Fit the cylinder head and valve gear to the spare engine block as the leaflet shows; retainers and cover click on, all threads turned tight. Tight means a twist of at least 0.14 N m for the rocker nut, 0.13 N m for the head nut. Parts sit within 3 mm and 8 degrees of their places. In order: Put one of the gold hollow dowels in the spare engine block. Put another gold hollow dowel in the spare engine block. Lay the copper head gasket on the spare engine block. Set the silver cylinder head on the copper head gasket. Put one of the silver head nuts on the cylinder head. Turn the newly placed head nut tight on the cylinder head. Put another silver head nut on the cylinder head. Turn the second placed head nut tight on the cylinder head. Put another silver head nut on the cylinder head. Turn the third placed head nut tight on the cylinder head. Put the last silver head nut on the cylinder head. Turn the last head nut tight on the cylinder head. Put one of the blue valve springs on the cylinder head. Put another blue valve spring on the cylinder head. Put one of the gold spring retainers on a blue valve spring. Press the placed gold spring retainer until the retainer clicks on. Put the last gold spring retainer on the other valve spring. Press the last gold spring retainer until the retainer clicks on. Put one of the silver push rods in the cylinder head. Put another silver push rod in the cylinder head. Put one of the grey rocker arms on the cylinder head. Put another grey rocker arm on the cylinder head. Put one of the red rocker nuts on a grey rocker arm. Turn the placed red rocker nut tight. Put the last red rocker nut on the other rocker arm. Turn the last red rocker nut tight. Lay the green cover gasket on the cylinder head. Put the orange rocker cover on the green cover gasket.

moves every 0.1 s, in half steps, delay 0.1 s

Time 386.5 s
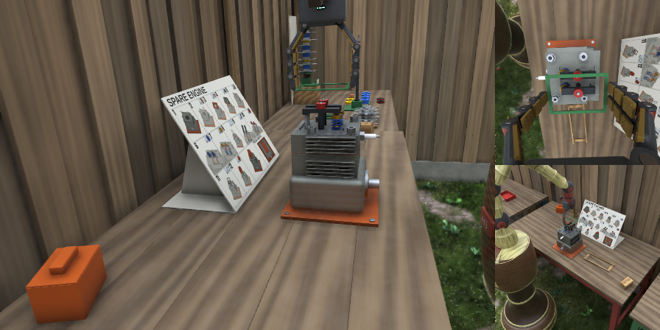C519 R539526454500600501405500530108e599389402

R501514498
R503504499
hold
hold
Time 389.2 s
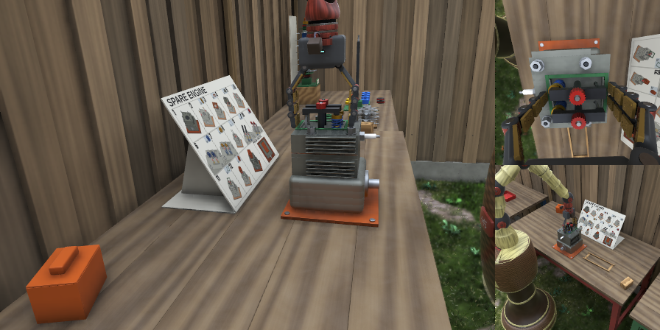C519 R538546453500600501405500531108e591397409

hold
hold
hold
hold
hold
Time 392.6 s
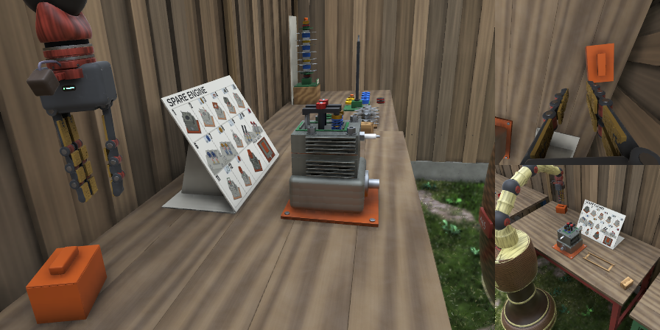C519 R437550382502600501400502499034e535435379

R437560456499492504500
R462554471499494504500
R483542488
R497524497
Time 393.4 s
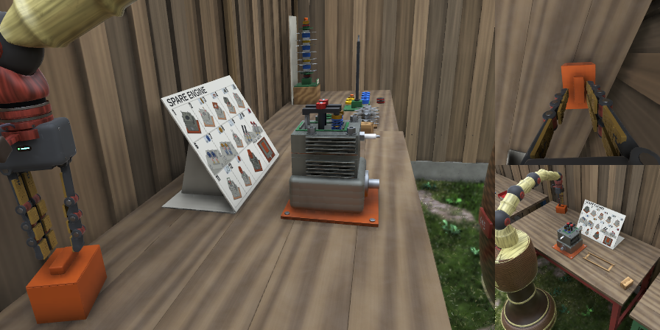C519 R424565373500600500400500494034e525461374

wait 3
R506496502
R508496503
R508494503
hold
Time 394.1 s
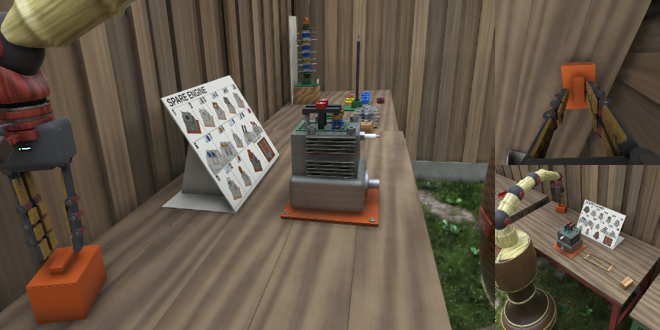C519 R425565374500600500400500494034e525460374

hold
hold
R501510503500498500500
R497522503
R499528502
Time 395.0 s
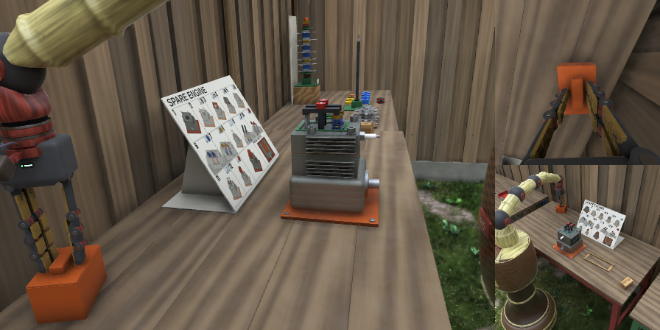C519 R423571374500600500400500493034e524466374

R506496500500500500478
hold
R504496501
hold
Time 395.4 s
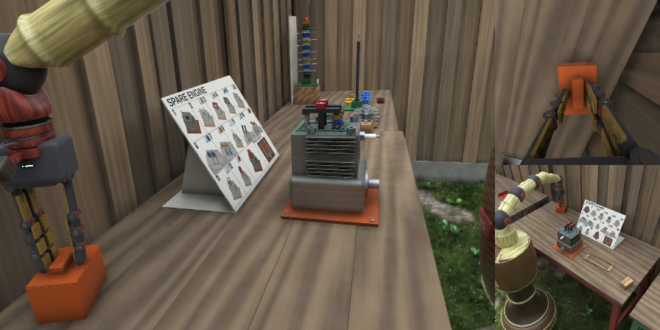C519 R424571374500600500400500493034e524466374

hold
hold
hold
hold
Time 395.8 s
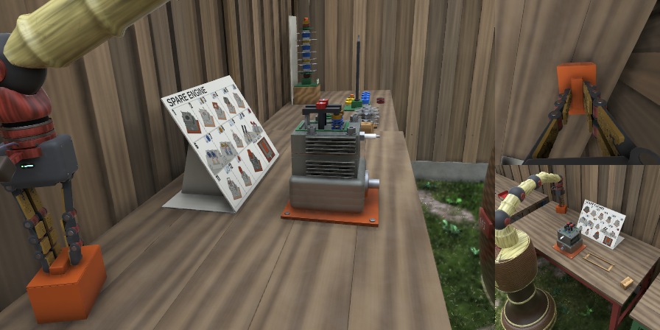C519 R424571374500600500400500493022e524467374

hold
hold
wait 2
R506482502
R509468503500496500500
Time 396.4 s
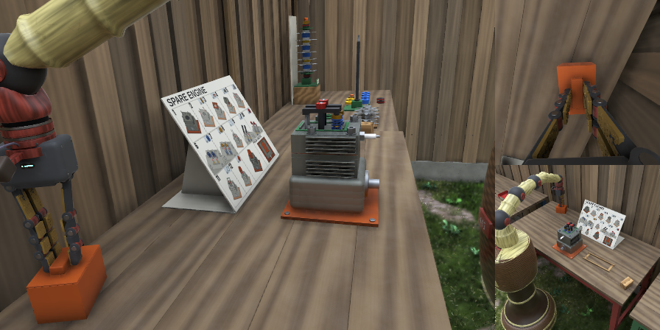C519 R424571374500600500400500493021e524466374

R524446515499490502500
R545432527500484500500
R563422542500480500500
R574426548498478499500
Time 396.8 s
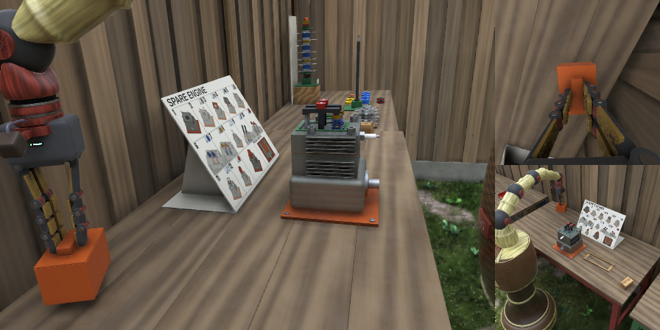C519 R428563377499600500401499487021e528453375

R582432555499476497500
R587436559501474498500
R591438561501472498500
R594438562501472498500
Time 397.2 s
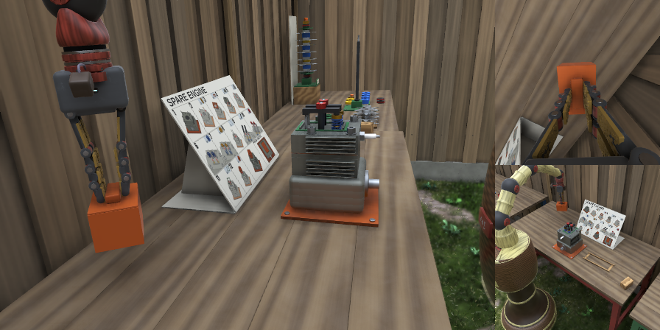C519 R445548388499600500405499469021e539430381

R594438564501474496500
R594440564499474496500
R594442564499474497500
R594444564501474498500
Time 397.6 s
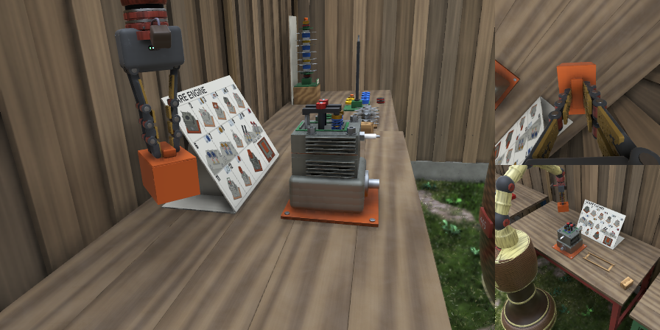C519 R464536402499600500413499451021e555412387

R594444564501472498500
R596446565501472498500
R595446567501474498500
R595446567501474498500
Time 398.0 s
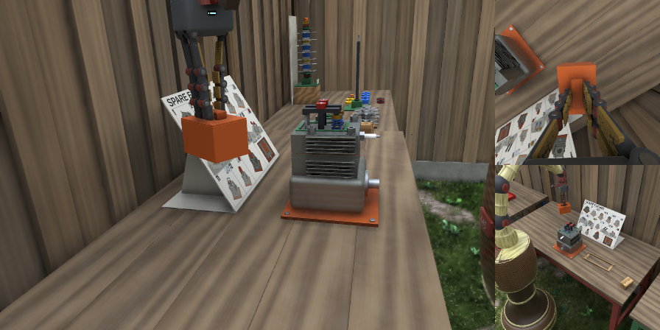C519 R484525416499600500425499434021e571399391

R595448567501472496500
R595450567501472496500
R595452567501474498500
R597454567501474498500
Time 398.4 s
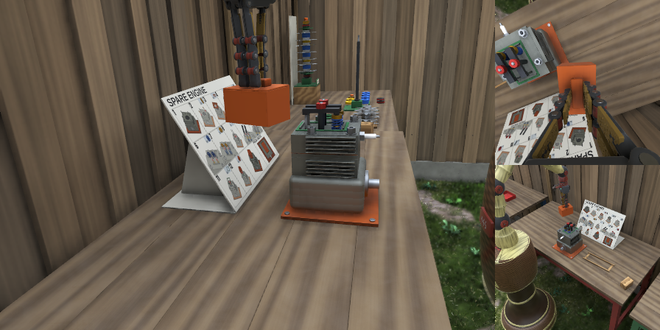C519 R507513431499600500442500419021e591388394

R601458569501474498500
R599464568501474498500
R592478563501474498500
R583492558501478498500
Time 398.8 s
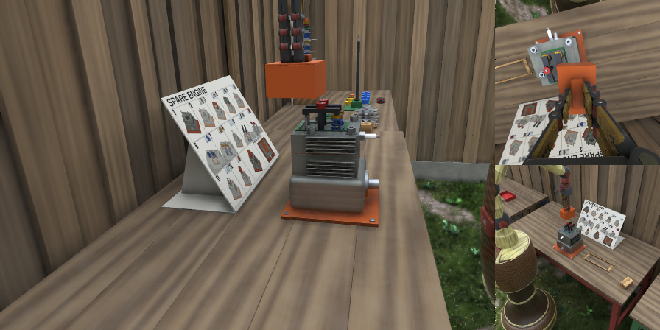C519 R526506444499600500456499410021e602384394

R558508540501484498500
R530520522501488496500
R512522509
R504514501
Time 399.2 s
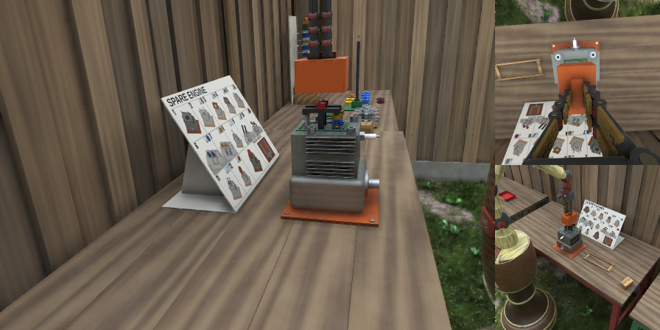C519 R539509453500600500469500405021e606384396

R503504499
hold
R503496499499500502500
R501496498
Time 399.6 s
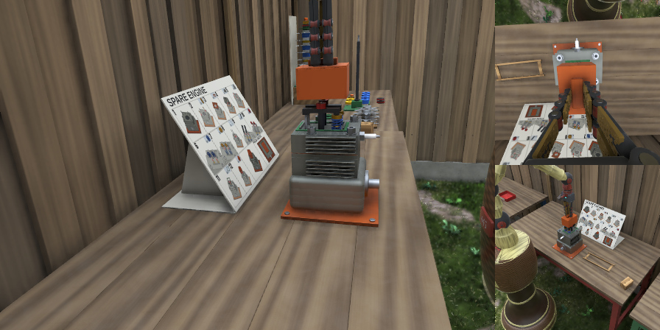C519 R539510454500600500469500405021e606384397

R501496498
hold
hold
R501496498
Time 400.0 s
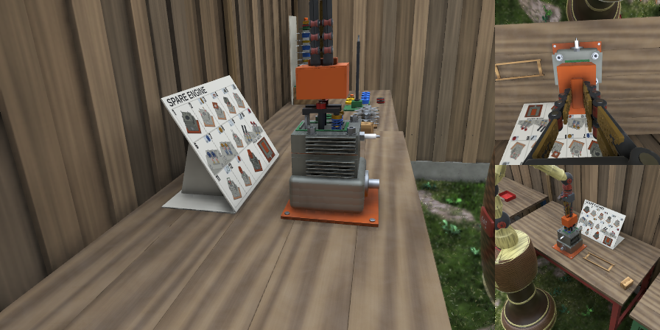C519 R538510453500600500469500405021e606384397

R499496496
hold
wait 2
R503498499
R503500497502498501500
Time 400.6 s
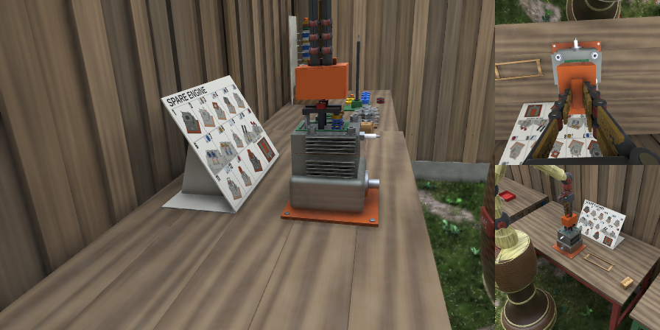C519 R538510453500600500469500405021e606384397

R503506497
R503512497
R503520499
R503526499
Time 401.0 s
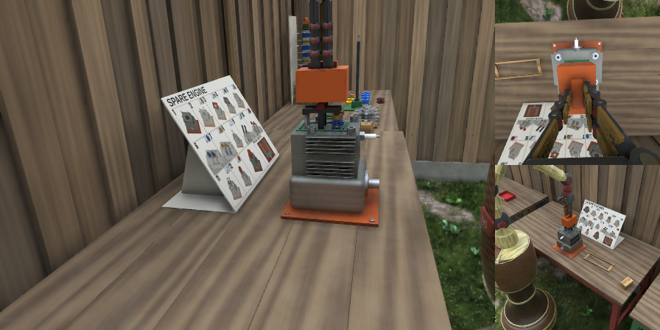C519 R538512453500600501470501405021e605384397

R503538499
R503544499
R503538499
R503526499
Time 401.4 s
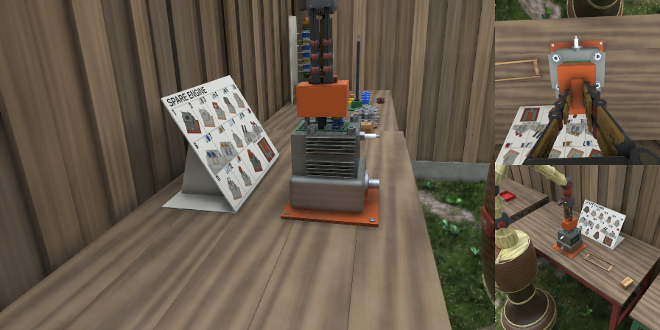C519 R538521453500600500470500405021e602387400

R503516499
R501512498
R501514498
R503518499
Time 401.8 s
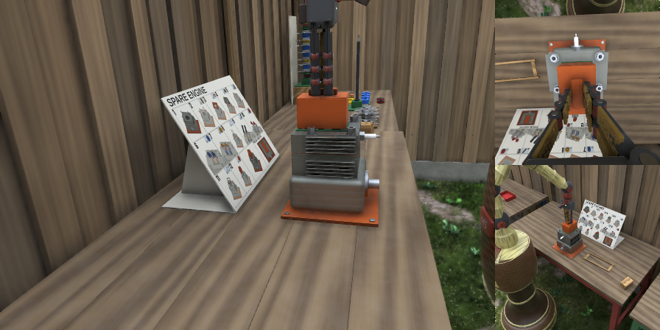C519 R538526453500600501470501405021e599389402

R503526499
R503534499
hold
R503532499500500500500
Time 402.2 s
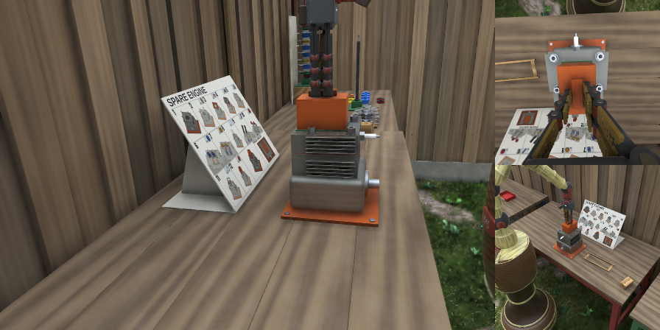C519 R538527453499600501470501405022e599389403

hold
hold
R503522499
R503512499
R503502499
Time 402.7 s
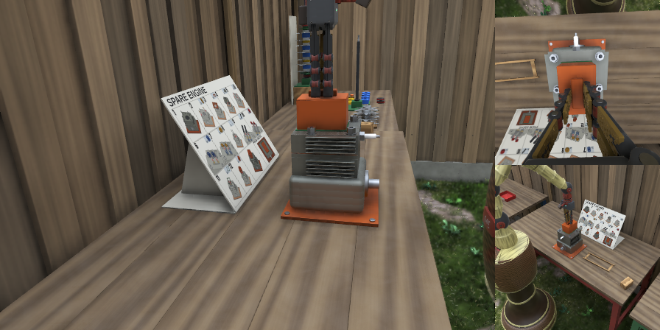C519 R538527453499600501470501405021e599389402

R503494499
R503492499
hold
hold
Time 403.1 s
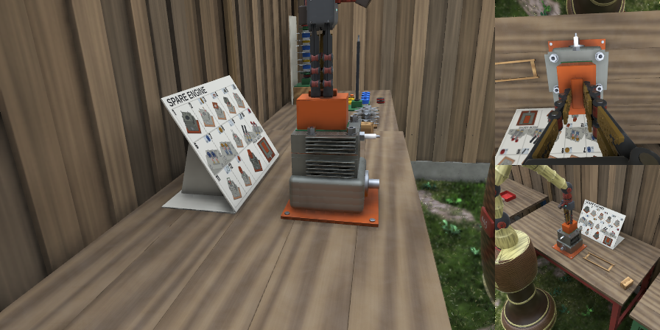C519 R538527453499600501470500405021e600389402

R503494499500500500510
hold
hold
hold
hold
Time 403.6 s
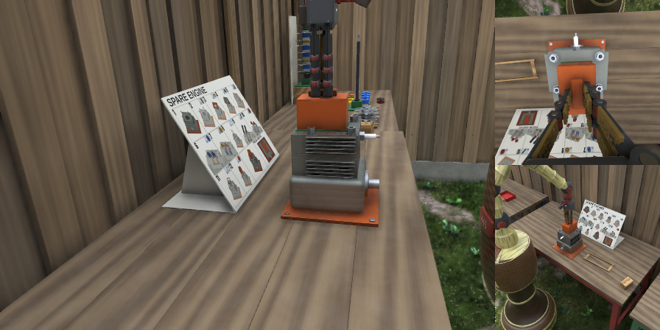C519 R538527453499600501470500405022e600389402

hold
hold
hold
hold
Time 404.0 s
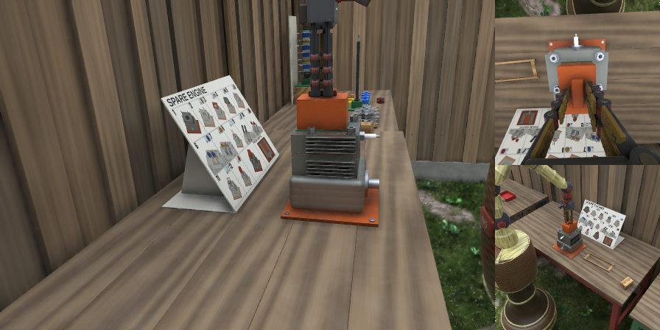C519 R538526453499600501470500405031e600389402

hold
R503484499
R503466497
R506440494
R518422485500500500540
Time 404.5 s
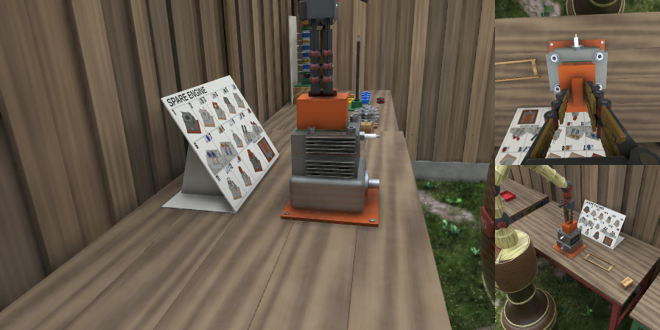C519 R538523453499600501470500405031e601387400

R548428462500500500540
R576446438500500500540
R582464432500500500540
R573476439498500499540
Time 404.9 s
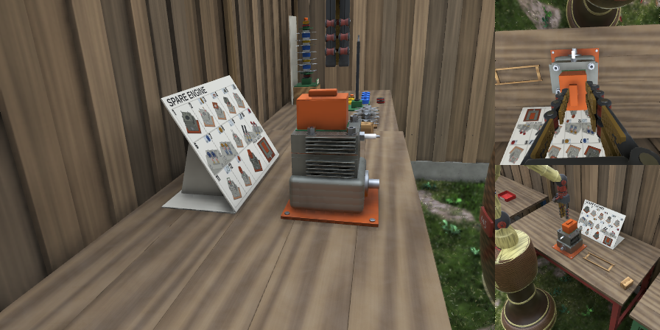C519 R548510446499600501470501405031e615381389

R552488457499500497540
R530494475499500497540
R514498490499500497540
R507498498498500499540
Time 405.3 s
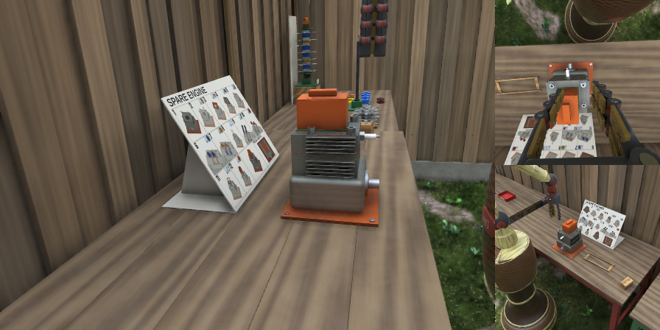C519 R559506436499600502470501405057e626378379

R504496501498500499534
hold
hold
R503498499
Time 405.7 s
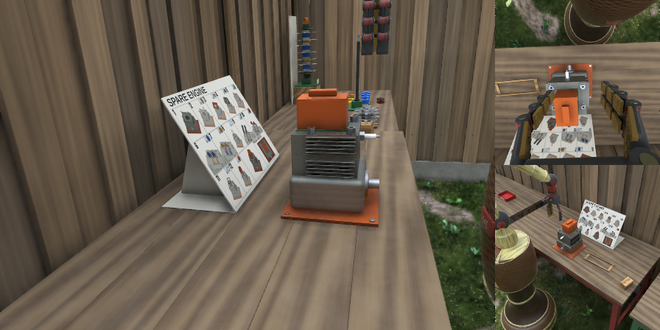C519 R560506436499600501470500405092e626378379

hold
hold
hold
hold
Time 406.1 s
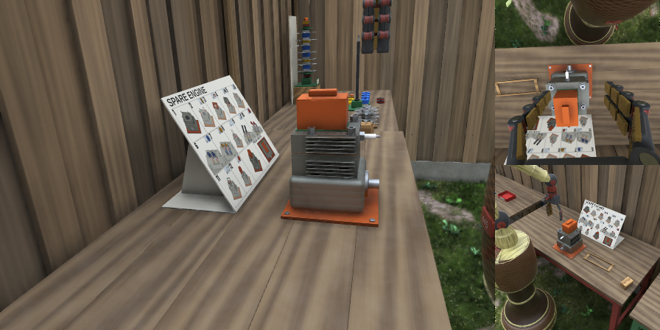C519 R560506436499600501470500405100e626378379

R502498501
hold
hold
hold
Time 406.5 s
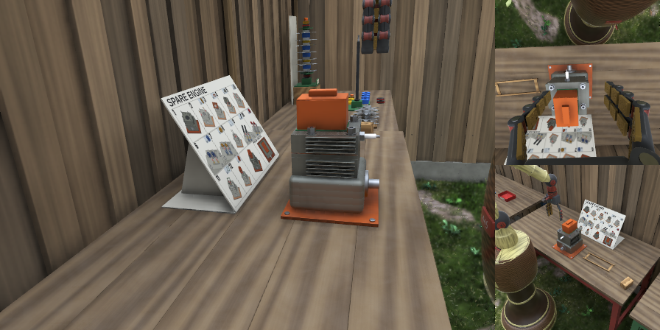C519 R560506436499600501470500405100e626378380

done
